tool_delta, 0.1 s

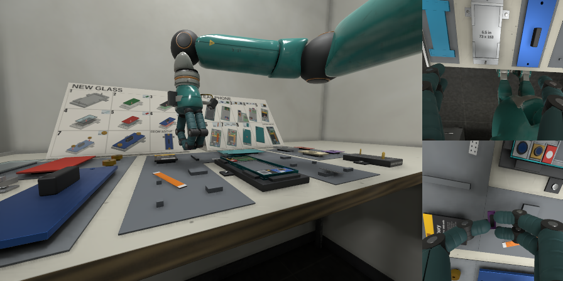R -55 49 342, 1 100 0, 56 0 -83, 4, tips 0 -12 130, 12 10 131, -12 10 131. L -302 -124 85, 0 100 0, 93 0 36, 126, tips 0 75 145, 12 -74 147, -12 -74 147. Base. Camera 90, 0 8 100, 100 0 0

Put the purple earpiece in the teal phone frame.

R559521500500500514496t500507496i500495497m500495497 L500501500500500500500 B500500500
